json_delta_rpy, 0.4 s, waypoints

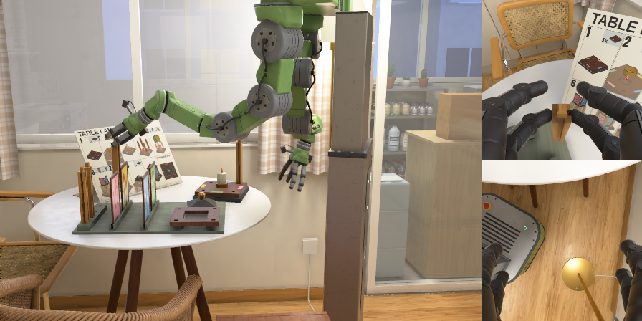R 158 -363 767, 30 18 -94, 52 -86 0, 126, tips 18 -74 147, 18 74 147, -18 74 147, -18 -74 147. L 728 31 982, 82 0 -58, 0 -100 0, 31, tips 18 24 147, 18 -23 147, -18 -17 146, -18 16 147. Base. Camera -265 1619 1295, 30 -93 -21, -95 -30 0

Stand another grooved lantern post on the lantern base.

{"right": {"position": {"x": -0.2, "y": 0.3, "z": 0.8}, "rotation": {"roll": -0.1, "pitch": 0.0, "yaw": -0.1}, "middle": {"middle_x": 0.0, "middle_y": -0.1, "middle_z": 0.0}, "ring": {"ring_x": 0.0, "ring_y": 0.1, "ring_z": 0.0}}, "left": {"position": {"x": -23.7, "y": -86.4, "z": -0.4}, "rotation": {"roll": -0.3, "pitch": -0.2, "yaw": -17.9}, "grip": 0.24, "thumb": {"thumb_x": 0.0, "thumb_y": -0.3, "thumb_z": 0.2}, "index": {"index_x": 0.0, "index_y": -0.3, "index_z": 0.1}, "middle": {"middle_x": 0.0, "middle_y": 7.0, "middle_z": -2.0}, "ring": {"ring_x": 0.0, "ring_y": -6.4, "ring_z": -2.0}}, "base": {"forward": 0.3, "left": 0.2, "turn_left": 0.0}}
